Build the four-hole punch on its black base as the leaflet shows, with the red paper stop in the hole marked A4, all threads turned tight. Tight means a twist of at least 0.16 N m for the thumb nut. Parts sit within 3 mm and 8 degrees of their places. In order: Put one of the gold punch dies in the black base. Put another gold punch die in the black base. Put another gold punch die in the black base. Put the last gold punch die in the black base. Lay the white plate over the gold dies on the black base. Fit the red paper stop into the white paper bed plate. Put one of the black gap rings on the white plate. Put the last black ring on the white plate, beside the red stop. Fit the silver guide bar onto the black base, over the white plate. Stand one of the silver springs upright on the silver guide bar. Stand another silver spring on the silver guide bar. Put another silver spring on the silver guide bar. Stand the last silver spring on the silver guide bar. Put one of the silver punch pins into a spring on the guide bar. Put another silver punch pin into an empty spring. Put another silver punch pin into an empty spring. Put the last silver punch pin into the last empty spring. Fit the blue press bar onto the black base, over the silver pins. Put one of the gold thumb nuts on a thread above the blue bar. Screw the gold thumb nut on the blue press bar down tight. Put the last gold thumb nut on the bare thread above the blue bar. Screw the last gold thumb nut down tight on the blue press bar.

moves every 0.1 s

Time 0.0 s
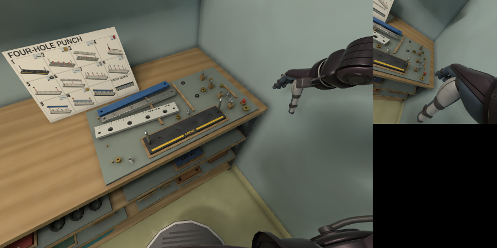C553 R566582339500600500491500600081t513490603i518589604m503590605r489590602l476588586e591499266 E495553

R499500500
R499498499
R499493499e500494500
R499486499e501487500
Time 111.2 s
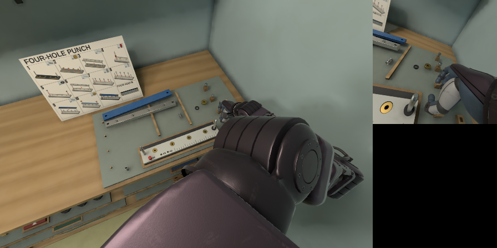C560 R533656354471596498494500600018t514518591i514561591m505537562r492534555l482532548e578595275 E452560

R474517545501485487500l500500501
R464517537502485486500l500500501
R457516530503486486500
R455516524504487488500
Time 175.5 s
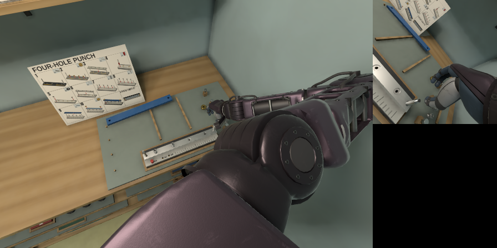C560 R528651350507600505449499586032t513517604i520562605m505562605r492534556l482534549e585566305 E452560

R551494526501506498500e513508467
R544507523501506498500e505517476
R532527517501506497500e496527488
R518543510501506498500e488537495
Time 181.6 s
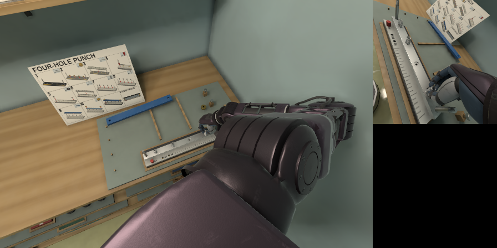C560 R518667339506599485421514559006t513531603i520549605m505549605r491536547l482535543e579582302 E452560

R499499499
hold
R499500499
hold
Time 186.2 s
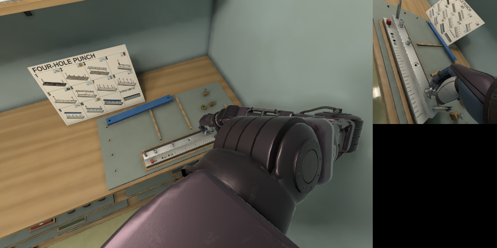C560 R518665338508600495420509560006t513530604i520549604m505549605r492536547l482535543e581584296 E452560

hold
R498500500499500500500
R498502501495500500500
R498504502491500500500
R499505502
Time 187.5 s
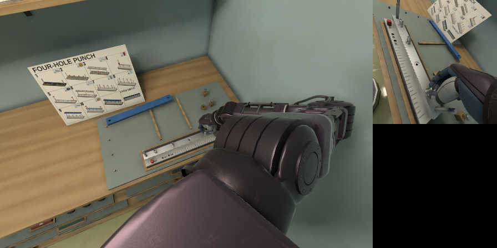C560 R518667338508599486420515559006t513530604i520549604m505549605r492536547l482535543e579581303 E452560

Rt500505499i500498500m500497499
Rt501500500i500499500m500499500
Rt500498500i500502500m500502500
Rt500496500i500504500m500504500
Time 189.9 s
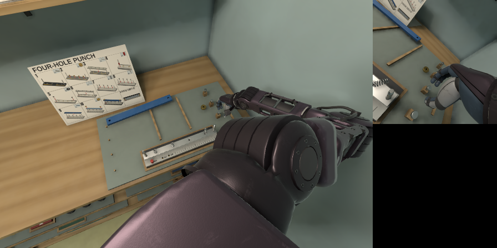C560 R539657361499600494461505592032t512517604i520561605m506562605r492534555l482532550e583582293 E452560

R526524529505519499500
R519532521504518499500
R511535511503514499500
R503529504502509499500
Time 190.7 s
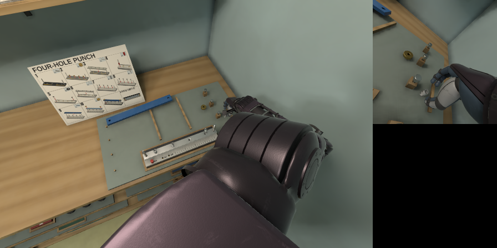C560 R548673371500600500487500599032t512517604i520561605m506562605r492534555l482532550e572598291 E452560

hold
R497506499t500505500i500495500m500495500
R496513498t500511500i500489500m500489500
R496515498t500511500i500489500m500489500
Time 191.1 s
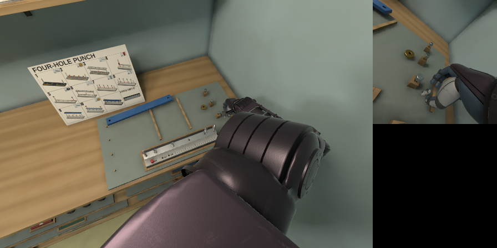C560 R547675371500600500487500599023t512521604i520557605m506557605r492534555l482532550e570599292 E452560

R498512499t501502500i499500500m500499500
R499508499t501506498i499498499m500498499r500500499l500501499
R499504499t500499500i500499500m500499500r500499500l500501500
R499502499t500504499i500495499m500496499r500500499
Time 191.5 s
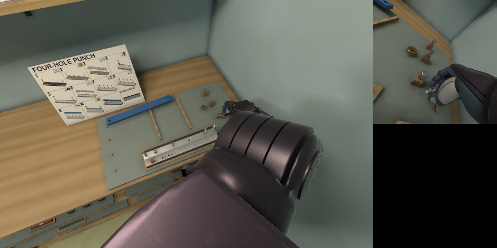C560 R547679370500600500487500599011t513528603i519552605m506552605r492534555l482533549e569601292 E452560

Rt501507498i500495499m499495498r500500498l500500498
Rt501510497i499495499m499494498l501500498
Rr500500498
Ri499495499r500500498l501501498
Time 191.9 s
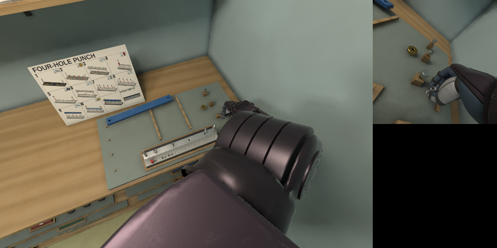C560 R547679370500600500487500599007t513530603i520549605m505549604r492534553l482533548e568601292 E452560

Rr500500498
Rt500508497i499495498r500500498l500500498
Ri499495498m500495498r500500498l500500498
Rr500500498
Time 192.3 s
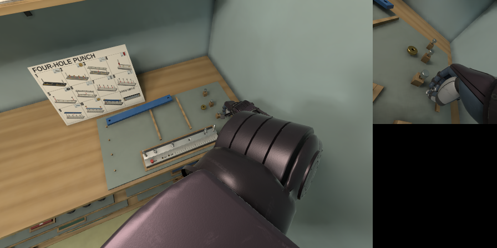C560 R547679370500600500487500599006t513530603i519548605m505549604r492534550l482534545e568601292 E452560

R499498499
R499496499t500509498r500501498l500501498
R499489499
R499480500
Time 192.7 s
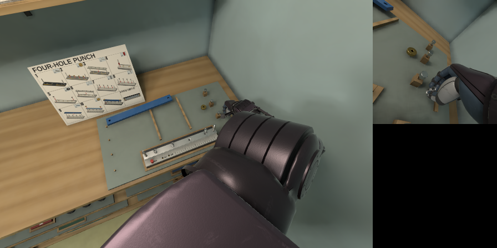C560 R547677370500600500487500599006t513530603i519548605m505549604r492534548l482535543e569600291 E452560

R497468498500499500500
R491458493500498500500t499509497r500501499
R481457485
R470467476500497500500
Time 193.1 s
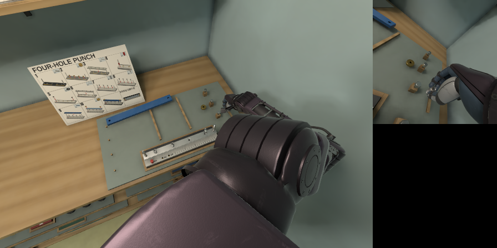C560 R543661367500600501486499599006t512530604i519548604m505549604r492535547l482535543e575596288 E452560

R461479469500497501500
R456487465500497501500
R455491464500497501500
R455492464500497501500
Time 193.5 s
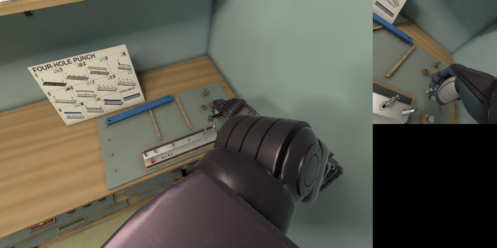C560 R527656353499600501481499598006t512530604i519548604m505549604r492535547l482535543e574600279 E452560

R455492464501497501500e487515483
R455492464500497500500e485515484
R455494464500497500500e482516484
R455495465500497501500
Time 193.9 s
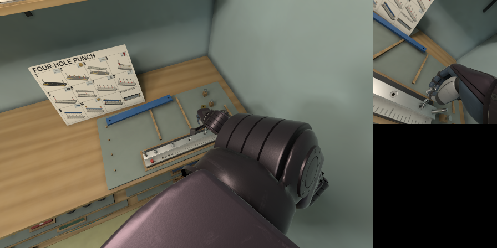C560 R510654339499600502478498597006t512530604i519548604m505549604r492535547l482535543e568607272 E452560

R459505468500497501500
R469520475500497501500
R481528485
R491527493500498500500
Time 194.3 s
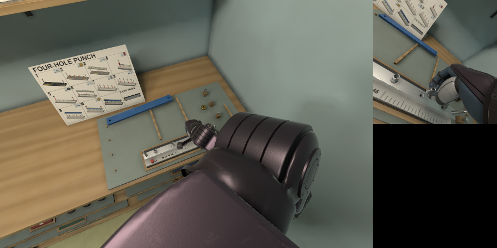C560 R499661331498600502475497597006t512530604i519548604m505549604r492535547l482535543e560612265 E452560

R497519498
R499512500
R499506499
hold
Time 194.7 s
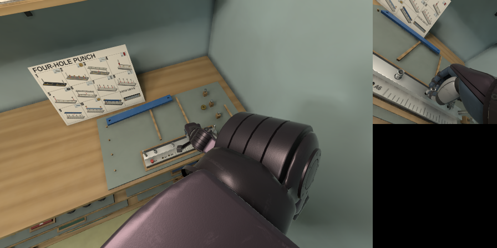C560 R499665331498600502474497596006t512530604i519548604m505549604r492535547l482535543e558613264 E452560

hold
R499500500
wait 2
R499502500
R499504500
R499505500
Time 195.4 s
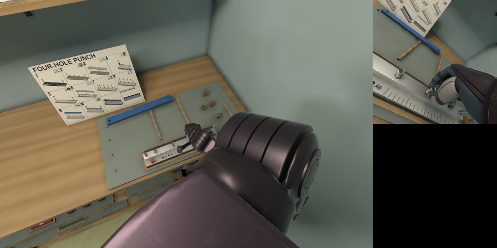C560 R499666331498600502474497596006t512530604i519548604m505549604r492535547l482535543e558613264 E452560

R499505500
R499504500
R499503500
hold
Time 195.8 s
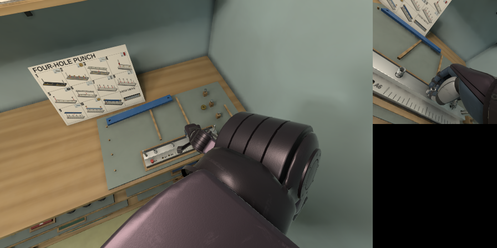C560 R499668331498600502474497596006t512530604i519548604m505549604r492535547l482535543e558614264 E452560

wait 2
Rt500505498i500497499m500497499
Rt500501500i500499500m500499500
Rt500498500i500502500m500502500
Rt500496500i500504500m500504500
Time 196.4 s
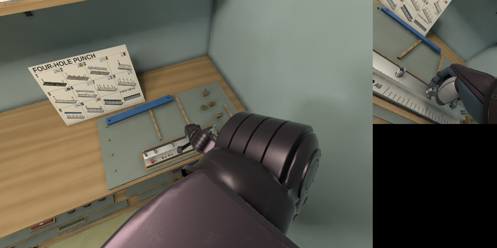C560 R499668331498600502474497597008t512529604i520549605m505550605r492535547l482535543e557614264 E452560

Rt500494500i500507500m500507500r500500501l500500501
Rt500494500i500507500m500507500r500499503l500499503
Ri500505501
Rt500498501r500499506l500499505
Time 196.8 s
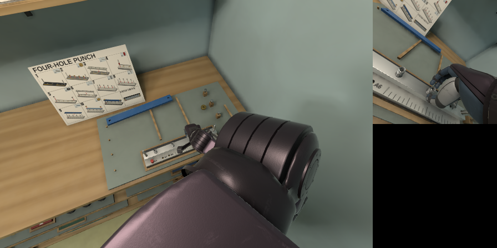C560 R499668331498600502474497597022t512522604i520556605m505557605r492534550l482534545e557614264 E452560

R499499500m501500501l500500503
R499498500
R500494500r500500502l500500501
R502488501t501500500l501499502
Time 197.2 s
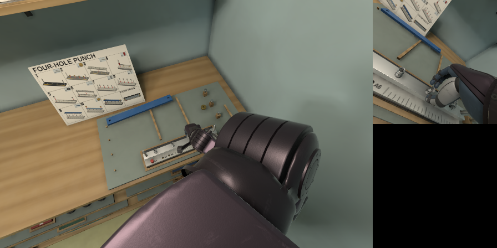C560 R499667331498600502474497597023t512522605i520557606m506557606r492534554l482534548e558613264 E452560

R507483505499500500500
R515481509498500499500
R517486511
R512497508499500499500
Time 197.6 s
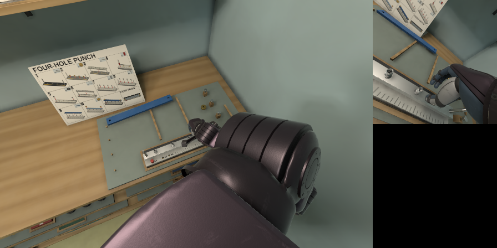C560 R504660334498600500474499597023t513522605i520557606m506557606r492534555l483533550e563610267 E452560

R505504504
hold
R499502500
hold
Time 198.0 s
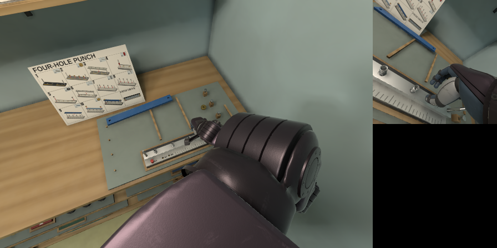C560 R506661335499600500474500597023t513522605i520557606m506557606r492534555l483533550e564610268 E452560

hold
hold
Rt500497501i500504501m499498498
Rt499488502i498514502m499487489
Rt500477500i496524500m499480474
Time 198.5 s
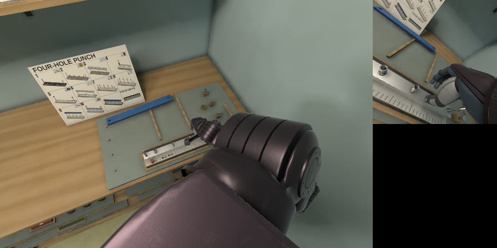C560 R506662335499600500474500597027t512518606i519562607m505553602r492534555l483533550e564610268 E452560

Rt500473498i495526498m500484468
Rt501479497i495518497m501493473
Rm501499482
Ri498503499
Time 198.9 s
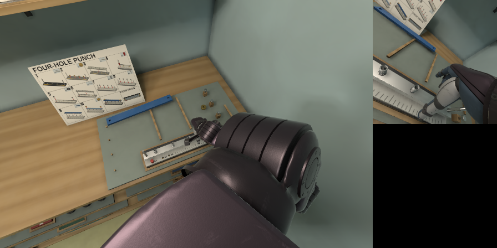C560 R506662335499600500474500597059t513491604i514588604m505537567r492534555l483533550e564610268 E452560

Rm500499495
R499499499500499499500t499503501i499496501
R500499500501495496500t500511501i500488501
R502499501502489491500i500489501
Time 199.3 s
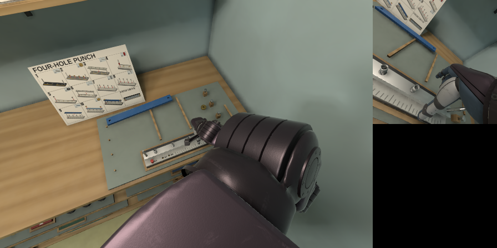C560 R506661335501600500472500596053t513494604i513583605m505536562r492534555l483533550e564609269 E452560

R503500502504485489500t500512500i500489500e513490519
R503500502505483488500t500510500i500489500
R503499502506483489500t500511500i500488500
R503499501506484489500t500512500i500489500
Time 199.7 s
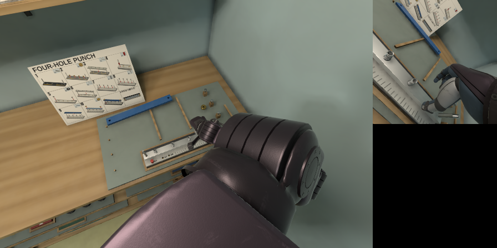C560 R508661336515599508452500588032t513508605i513568606m505536562r492534555l483533550e568606275 E452560

R503499501506484489500t500510500i500489500
R503500501507483489500t500509500i500495500
R504500501508483490500t500501500
R504500501508484491500t500503499i500493499m500500499
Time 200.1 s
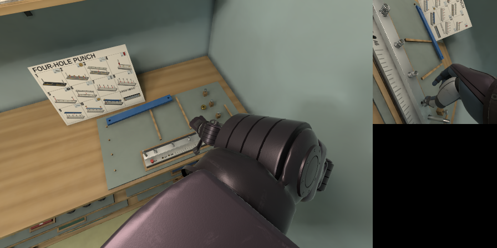C560 R510661337525594522434500575017t513518605i513559606m505536562r492534555l483533550e572602279 E452560

R504500501509484492500t500503500i500498500m500501500
R504500500509484492500t500505499i500496499
R504500500510484492500t500502500i500501500m500500501
R504501501510484492500
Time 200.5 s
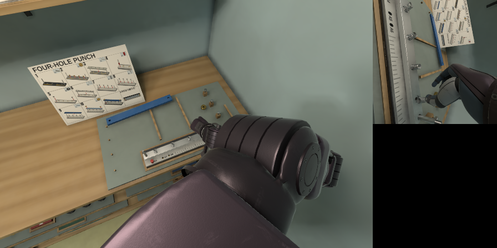C560 R512661338529587540419500559012t513522604i513556605m505537562r492534555l483533550e575598280 E452560

R505501501511484493500
R505501501511484494500
R505501501511484495500
R505501501511484495500
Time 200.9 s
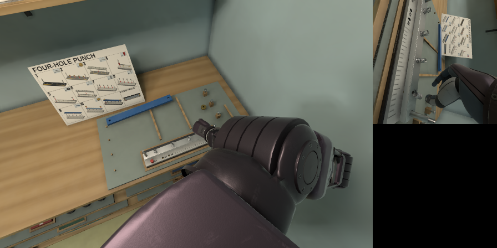C560 R514661339525578558408500540013t513521604i513557605m505536563r492534555l483533550e578595279 E452560

R505501501512484496500
R506502501512484496500
R505502501513483497500
R505503501512484498500
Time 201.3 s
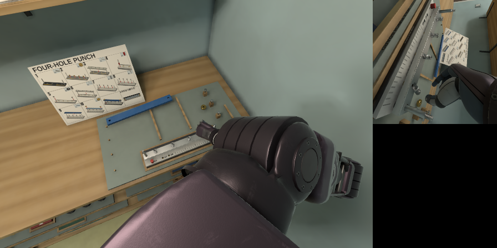C560 R516661340514566574402500518013t513521604i513557605m505536563r492534555l483533550e579595273 E452560

R505506502510487499500
R505509501507491499500
R502507500504495499500
hold
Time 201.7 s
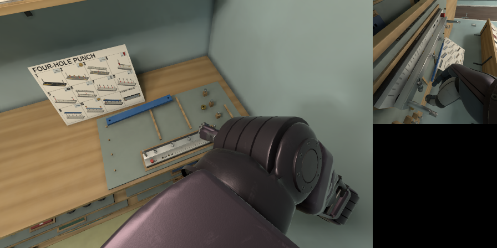C560 R518664341504557582400500504013t513521604i513557605m505536563r492534555l483533550e574600262 E452560

hold
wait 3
R498500500
hold
hold
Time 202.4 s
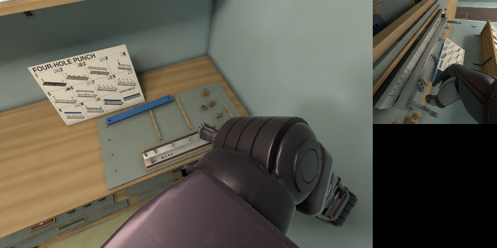C560 R518664341504557582400500504013t513521604i513557605m505536563r492534555l483533550e574600262 E452560

hold
R499506500500501500500
R499513500
R499516500500501500500
R499513500
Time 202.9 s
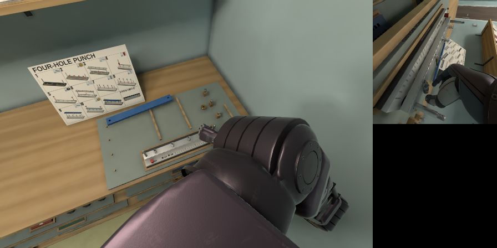C560 R518668341504557582400500505013t513521604i513557605m505536563r492534555l483533550e570604259 E452560

R499508500
R499505500
hold
hold
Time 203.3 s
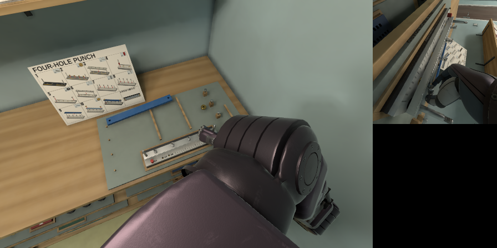C560 R518670341504557582400500505013t513521604i513557605m505536563r492534555l483533550e567606258 E452560

hold
Rt500504500i500496500
hold
Rt500504500i500496500
Rt500504500i500496500
